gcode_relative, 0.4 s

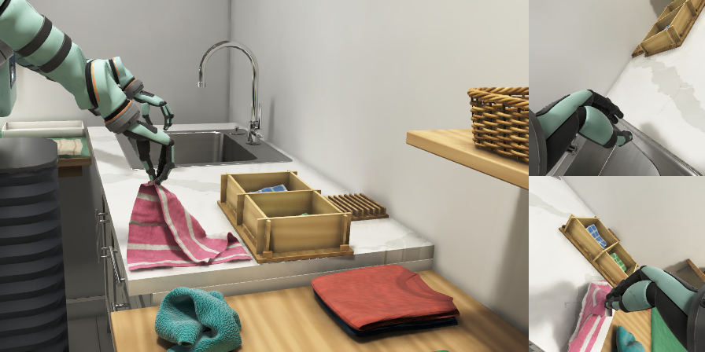R 332 -432 151, 5 0 -100, 100 -2 5, 0, tips 14 34 106, 19 44 106, 4 40 106. L 440 181 123, 19 -8 -98, -90 38 -20, 24, tips 13 -21 105, 18 -57 105, 3 -58 105. Base. Camera 167 -1450 443, 33 90 -27, 94 -34 3

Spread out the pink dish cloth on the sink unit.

T1 G91 G1 X11.1 Y21.3 Z40.4 A-0.1 B-1.6 C0.3 S0.0
T2 G91 G1 X0.0 Y0.0 Z0.0 A0.0 B0.0 C0.0 S24.2
